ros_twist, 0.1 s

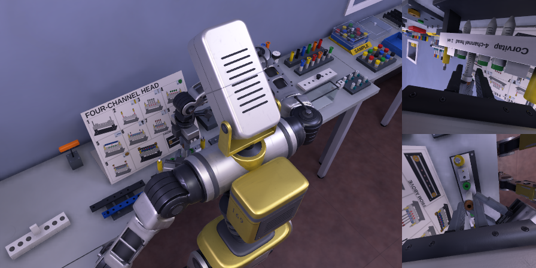R 349 -5 159, 0 0 -100, -100 -3 0, 18. L 335 6 127, 75 -62 -26, 64 77 0, 27. Base. Camera -383 428 1216, 54 -37 -76, -53 -84 3

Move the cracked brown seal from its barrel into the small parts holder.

right_twist: {linear: {x: 0.000, y: 0.000, z: 0.000}, angular: {x: 0.00, y: 0.00, z: 0.00}}
right_gripper: {position: 0.000}
left_twist: {linear: {x: 0.033, y: -0.030, z: -0.011}, angular: {x: 0.00, y: 0.00, z: 0.00}}
left_gripper: {position: 0.027}
cmd_vel: {linear: {x: 0.000, y: 0.000}, angular: {z: 0.00}}
